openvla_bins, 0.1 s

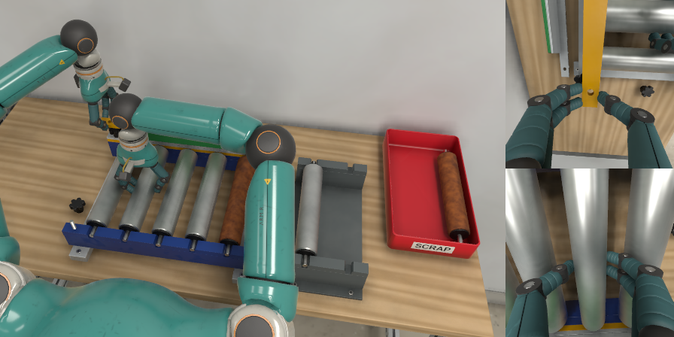R -254 42 1096, -2 66 75, -99 -13 8, 41, tips 0 -29 145, 12 29 146, -12 29 146. L -357 -119 1133, 0 64 77, -16 76 -63, 18, tips 0 19 145, 12 -17 146, -12 -17 146. Base. Camera 920, 1 -67 -74

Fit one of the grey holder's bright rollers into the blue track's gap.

128 128 128 128 128 128 97 128 126 128 128 131 128 128 132 128 128 128 128 128 128 128 7 128 128 128 128 128 128 128 128 128 128 128 128
